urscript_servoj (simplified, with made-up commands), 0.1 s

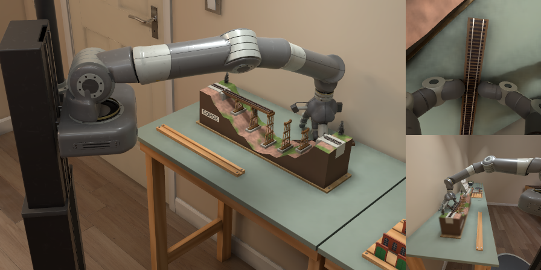R joints 4 79 44 53 -66 72 -72, 763 201 8, 0 6 -100, 8 99 6, 16, tips 0 -23 157, 30 105 172, 0 16 159, -30 107 171. Torso joints 883. Base. Camera 170 -1390 1048, 11 84 -52, 99 -12 1
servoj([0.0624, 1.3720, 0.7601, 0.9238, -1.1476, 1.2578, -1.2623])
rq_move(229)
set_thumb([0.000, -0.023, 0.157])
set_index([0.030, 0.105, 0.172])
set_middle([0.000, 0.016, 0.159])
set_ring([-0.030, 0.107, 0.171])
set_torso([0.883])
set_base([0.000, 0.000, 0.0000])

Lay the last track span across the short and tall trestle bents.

servoj([0.0534, 1.3693, 0.7595, 0.9053, -1.1446, 1.2750, -1.2763])
rq_move(255)
set_thumb([0.000, -0.019, 0.156])
set_index([0.030, 0.099, 0.175])
set_middle([0.000, 0.009, 0.157])
set_ring([-0.030, 0.106, 0.172])
set_base([0.000, 0.000, 0.0003])
